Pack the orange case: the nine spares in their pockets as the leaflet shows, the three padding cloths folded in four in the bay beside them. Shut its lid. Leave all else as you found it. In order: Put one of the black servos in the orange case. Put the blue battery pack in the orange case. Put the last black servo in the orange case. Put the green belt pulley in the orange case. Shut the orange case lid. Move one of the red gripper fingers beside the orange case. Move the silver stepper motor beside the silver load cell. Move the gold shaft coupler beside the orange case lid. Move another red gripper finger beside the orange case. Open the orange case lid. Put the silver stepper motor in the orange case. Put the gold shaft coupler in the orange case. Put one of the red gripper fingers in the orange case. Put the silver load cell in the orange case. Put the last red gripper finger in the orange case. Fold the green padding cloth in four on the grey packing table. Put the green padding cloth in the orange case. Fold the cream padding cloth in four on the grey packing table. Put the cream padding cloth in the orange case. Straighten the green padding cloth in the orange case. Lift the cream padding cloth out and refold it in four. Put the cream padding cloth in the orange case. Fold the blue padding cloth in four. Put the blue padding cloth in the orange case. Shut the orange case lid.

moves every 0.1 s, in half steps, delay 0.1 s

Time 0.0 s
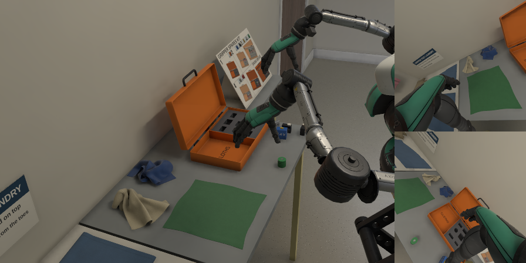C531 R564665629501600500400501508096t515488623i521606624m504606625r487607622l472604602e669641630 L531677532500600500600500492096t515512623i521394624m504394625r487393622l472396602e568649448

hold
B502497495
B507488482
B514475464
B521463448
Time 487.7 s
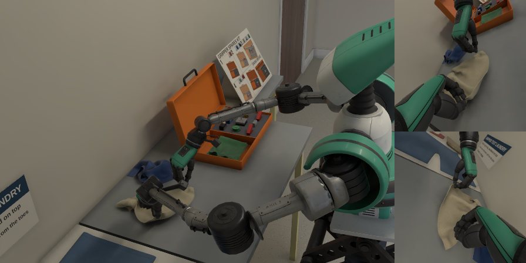C531 R473748577501600499420500440000t516543624i524554625m506552625r490541561l479540555e571684611 L448747533500600501523501403000t516459622i523445624m506445624r490457556l478458551e506684447

R503506495500484500500i500521499m500521499l501499503
R501506497500484500500i499513499m500515499r500500502
R501504496500484500500
R503504495500484500500r500501501
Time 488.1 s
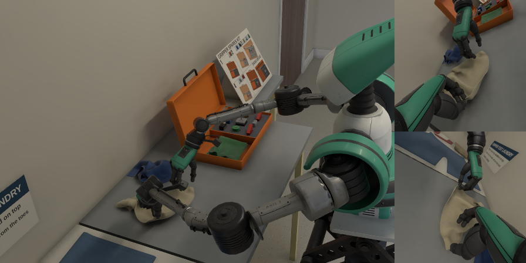C531 R473749576501600499427500431050t515514625i524579625m506578625r490539565l479538559e569686609 L448747533500600501523501403000t516459622i523445624m506445624r490457556l478458551e506684447

R503504497500484500500
R503504497500482500500
R501504497500484500500
R503506495500484500500
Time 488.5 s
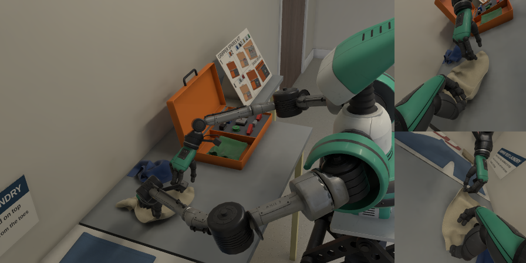C531 R473750575501600499436500423055t515512625i524582625m506581625r490540566l479539559e568687606 L448746533500600501523501403000t516459622i523445624m506445624r490457556l478458551e506684447

R503508495500488500500
R501510497
R500510500502498499500
R500510500
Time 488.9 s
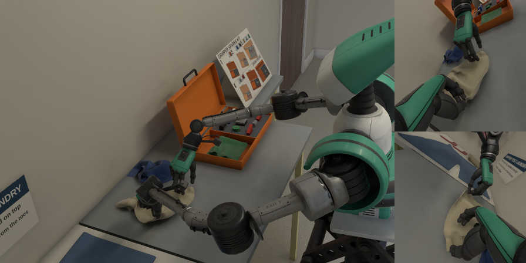C531 R474751575501600499442500418055t515512625i524582625m506581625r490540566l479539559e566688604 L448747533500600501523501403000t516459622i523445624m506445624r490457556l478458551e506684447

R500510500
R501510502
R501510502
R500510500
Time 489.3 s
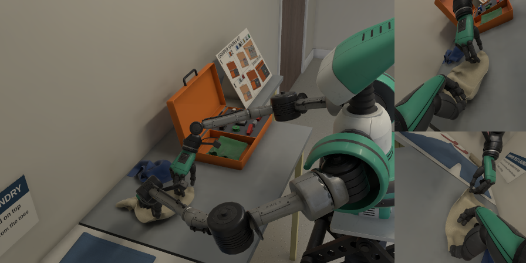C531 R474754575501600500443501418055t515512625i524582625m506581625r490540566l479539559e566688603 L448747533500600501523501403000t516459622i523445624m506445624r490457556l478458551e506684447

R500508500
R500506500
hold
hold
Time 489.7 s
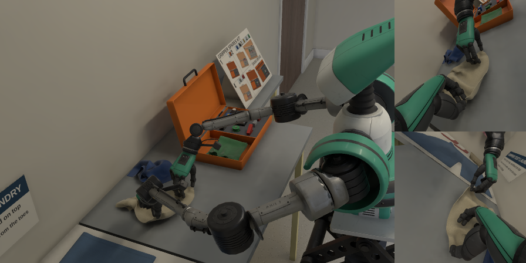C531 R474755575501600500443501418055t515512625i524582625m506581625r490540566l479539559e565689602 L448747533500600501523501403000t516459622i523445624m506445624r490457556l478458551e506684447

hold
R500500500
R500502500
R500504500
R501504497
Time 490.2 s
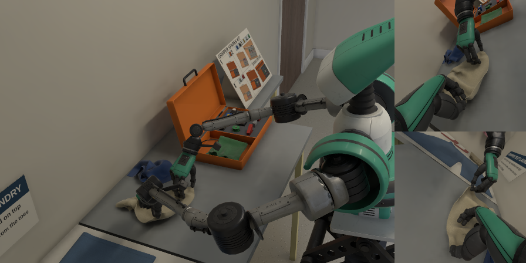C531 R474756575501600500443501418055t515512625i524582625m506581625r490540566l479539559e565689602 L448747533500600501523501403000t516459622i523445624m506445624r490457556l478458551e506684447

R501504497
R502506499
R500506500t501503500i500499500m500499500
R499506498t501509499i500496499m500496499r500500499l500501499
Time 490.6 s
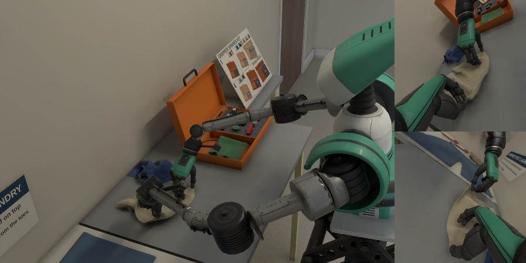C531 R474756575501600500443500418055t514512625i524582625m506581625r490540566l479539559e565690602 L448746533500600501523501403000t516459622i523445624m506445624r490457556l478458551e506684447

Rt501516498i500493499m500493499r500500497l500500498
R499504496t501519497i499491499m500492498l501500497
R497504497t501516498i499492500m500492499r500500497l501500497
R497504497t501511498i500492499m500493499r500500497
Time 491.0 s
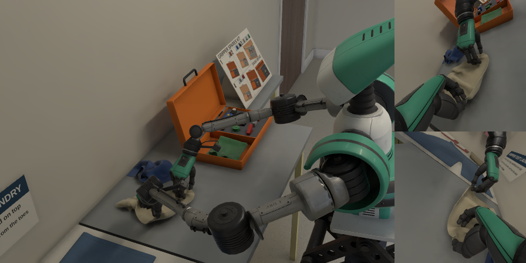C531 R473756574501600500443501418032t515527622i523574624m506574624r490540563l479539557e565690601 L448747533500600501523501403000t516459622i523445624m506445624r490457556l478458551e506684447

Rt501508499i500493500m500493500r500500497l500500498
R499504498t500503500r500500497l500500498
R499502496t500502500i500496500m500496500r500500497l500500498
R497504497t499499501l500501498
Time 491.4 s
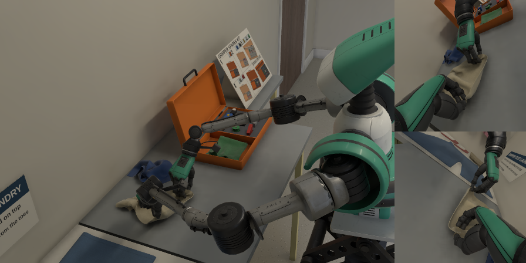C531 R473757573501600500443500418016t516536622i523567624m506566623r491540560l479539554e564690600 L448746533500600501523501403000t516459622i523445624m506445624r490457556l478458551e506684447

Rm500498501r499501498l500501498
R499504498t499498501i500499501
R499504498500500500500t500502499i500498500m500498500r499502499l500501499
R497504497t500506499i500496500m500496499
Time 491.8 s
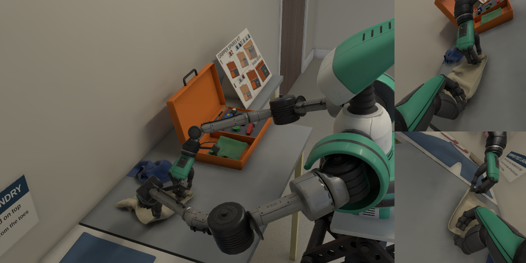C531 R472757573501600500443500418014t516535622i523564624m506564624r490541557l479540552e564690599 L448746533500600501523501403000t516459622i523445624m506445624r490457556l478458551e506684447

R497504497t501509497i500495499m500495498l500501499
R499504496t501508498r500501499
R499504498t500506498i500496499m500496499r500501499
R499504498t500504499
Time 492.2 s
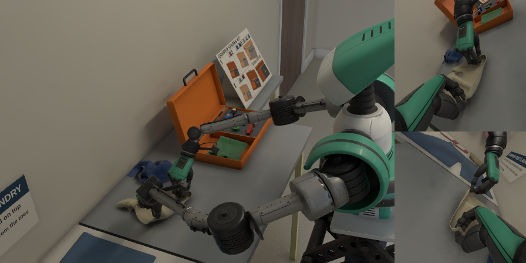C531 R472757572501600499443500418002t516542620i523559623m506559622r490542557l478541551e563690598 L448747533500600501523501403000t516459622i523445624m506445624r490457556l478458551e506684447

R497504497t500505499m500497500r500501499
Ri499497500
R499504496m499497500
R499504496t500506498i499496500m499496499
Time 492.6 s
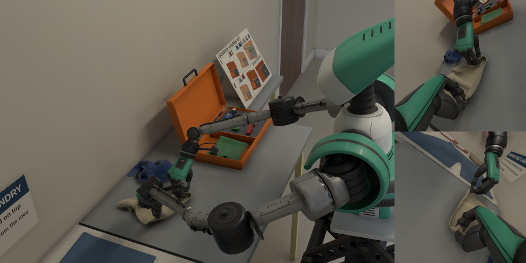C531 R471757571501600499443500418001t516542621i523558623m506558623r490543556l478541551e563690597 L448746533500600501523501403000t516459622i523445624m506445624r490457556l478458551e506684447

R497504497t501507498
R497504497i500496499m500496499
R499506496t501508498i500496499m500495499
R499506498t501508497
